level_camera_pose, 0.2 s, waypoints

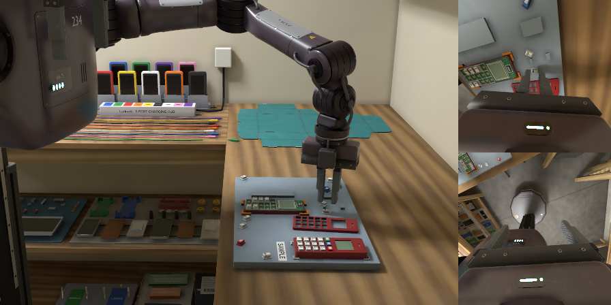R -222 129 889, 0 100 0, -29 0 -96, 110. L 206 476 1128, -1 100 0, 94 1 -35, 17. Base. Camera 530, 0 32 95, 100 0 0
R445532472500600500471500404110 L552619532499600500594501465017 B500500500

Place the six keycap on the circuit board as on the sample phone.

L552623532500600500593500464017 B500499500
